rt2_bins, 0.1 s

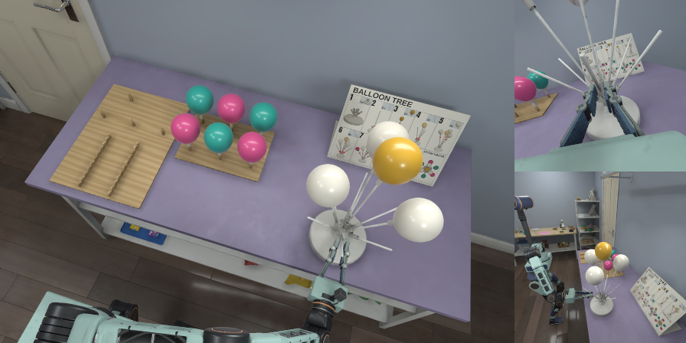R 475 -573 161, 99 -9 -7, -9 -100 1, 17. Base. Camera 62 -378 1225, 48 10 -87, 29 -96 5

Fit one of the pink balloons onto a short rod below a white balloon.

0 124 128 128 128 128 128 224 128 128 128
